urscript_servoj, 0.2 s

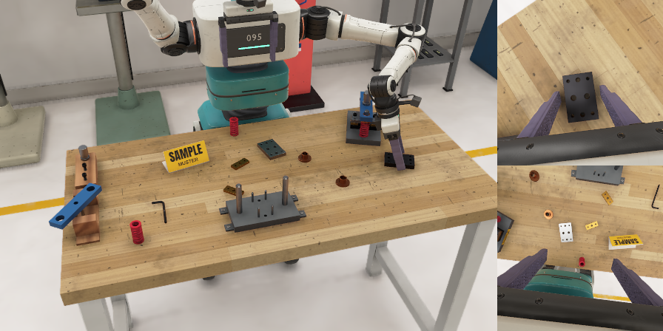R joints 139 23 -92 102 -42 97 -99, 300 -52 331, 0 0 -100, 0 -100 0, 128. L joints 81 63 -89 108 -114 92 -69, 469 388 18, 15 31 -94, 90 -43 0, 78. Torso joints 370. Base. Camera 1651 -368 976, -78 18 -59, 23 97 -1
servoj([2.4333, 0.3992, -1.6046, 1.7720, -0.7288, 1.6955, -1.7252]) # right
rq_move(0) # right
servoj([1.4215, 1.0961, -1.5571, 1.8847, -1.9981, 1.6004, -1.2078]) # left
rq_move(100) # left
set_torso([0.370])
set_base([0.000, 0.000, 0.0000])

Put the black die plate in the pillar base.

rq_move(180) # left
set_base([0.000, 0.000, 0.0002])
